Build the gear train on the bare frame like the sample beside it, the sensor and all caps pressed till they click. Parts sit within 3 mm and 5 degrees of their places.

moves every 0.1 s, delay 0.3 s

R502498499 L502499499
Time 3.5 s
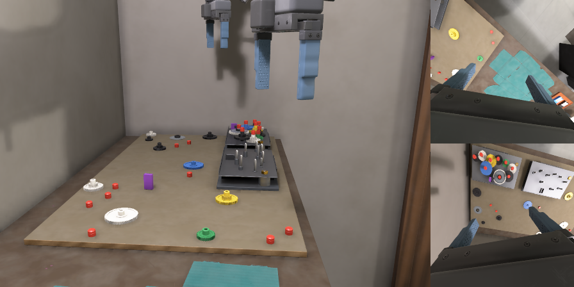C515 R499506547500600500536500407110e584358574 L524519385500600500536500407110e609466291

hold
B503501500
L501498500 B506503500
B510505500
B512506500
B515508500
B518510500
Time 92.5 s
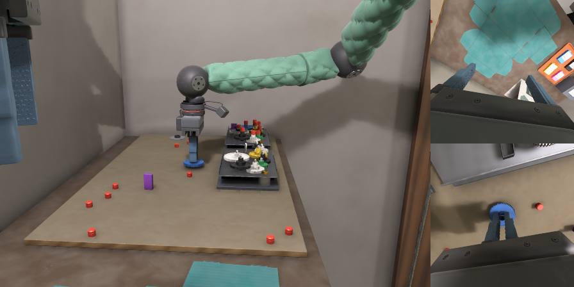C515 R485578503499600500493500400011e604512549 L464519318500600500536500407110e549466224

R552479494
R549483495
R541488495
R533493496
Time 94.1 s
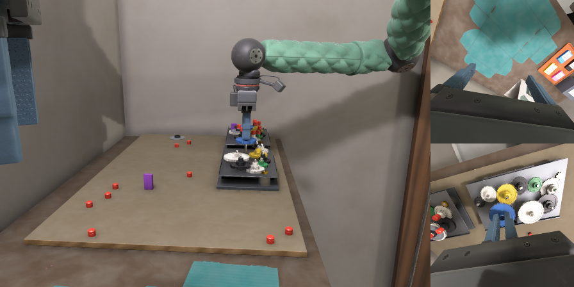C515 R519565500500600500493500400011e639511542 L464519318500600500536500407110e549466224

R501510500
R501509500
R502506500
R502503500
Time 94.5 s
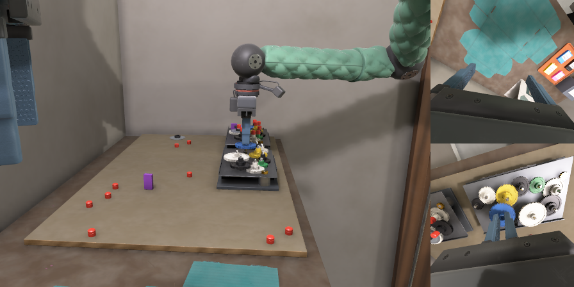C515 R519570499500600500493500400011e639514540 L464519318500600500536500407110e549466224

hold
hold
R501499500
hold
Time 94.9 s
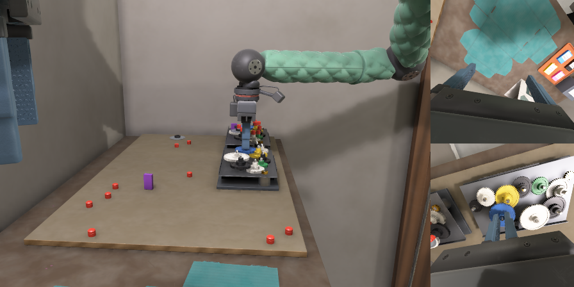C515 R519572499499600500493500400011e640515540 L464519318500600500536500407110e549466224

R501499500500500500510
hold
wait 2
R501497499
R501489500
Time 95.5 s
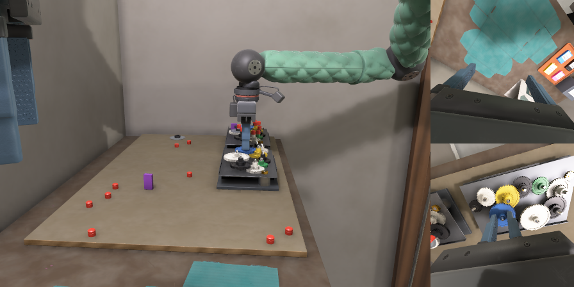C515 R519572500500600499493499400021e640515540 L464519318500600500536499407110e549466224

R499480503
R491471515
R483468528
R475475540
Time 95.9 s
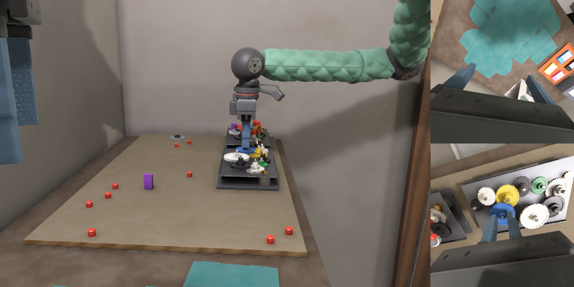C515 R519568500499600500493500400021e639514540 L464519318500600500536500407110e549466224

R471486545
R469495549
R469500550501500500519
R469504549
